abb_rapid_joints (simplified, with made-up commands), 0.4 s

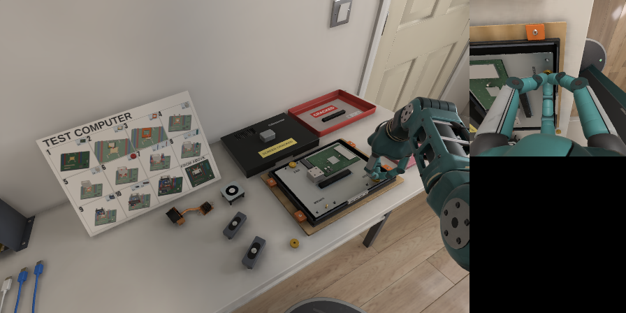R joints -4 -6 95 10 -51 165, 411 35 52, -1 0 -100, -96 -27 1, 0, tips 0 -8 151, 6 4 150, -7 4 150. Torso joints 829. Base. Camera -113 183 559, 65 36 -67, 37 -92 -13
MoveAbsJ [-3.5,-5.5,95.2,9.8,-51.1,164.6], v10, fine, tool0;
g_MoveTo 0.0;
Set_thumb [0.0,-8.2,151.2];
Set_index [6.3,3.6,150.3];
Set_middle [-6.7,3.9,150.1];
Set_torso [828.9];
Set_base [0.0,0.0,0.0];

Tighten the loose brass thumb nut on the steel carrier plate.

MoveAbsJ [2.6,-3.0,93.0,30.7,-63.2,127.2], v300, fine, tool0;
g_MoveTo 4.9;
Set_thumb [0.0,-10.6,152.5];
Set_index [9.3,5.6,152.3];
Set_middle [-9.8,4.9,152.2];
Set_base [-0.2,0.0,0.0];
